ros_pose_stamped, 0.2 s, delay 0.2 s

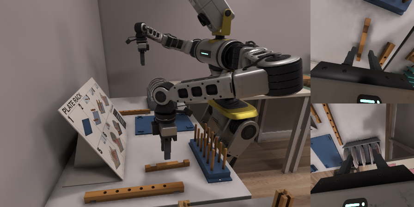R 380 -330 282, 0 0 -100, -5 -100 0, 59. L 395 342 72, 0 0 -100, 2 100 0, 38. Base. Camera 518 854 447, -16 -92 -35, -98 19 -3
right_pose: {position: {x: 0.3805, y: -0.3301, z: 0.2816}, orientation: {x: 1.000, y: -0.024, z: -0.001, w: 0.000}}
right_gripper: {position: 0.0590}
left_pose: {position: {x: 0.3951, y: 0.3420, z: 0.0718}, orientation: {x: 0.010, y: 1.000, z: -0.001, w: 0.000}}
left_gripper: {position: 0.0380}
base: {forward: 0.0000, left: 0.0000, turn_left: 0.000}

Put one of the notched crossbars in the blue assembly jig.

right_pose: {position: {x: 0.3805, y: -0.3300, z: 0.2815}, orientation: {x: 1.000, y: -0.023, z: -0.001, w: 0.000}}
left_pose: {position: {x: 0.3892, y: 0.3410, z: 0.0318}, orientation: {x: 0.010, y: 1.000, z: -0.001, w: 0.000}}
base: {forward: -0.0001, left: 0.0001, turn_left: 0.000}
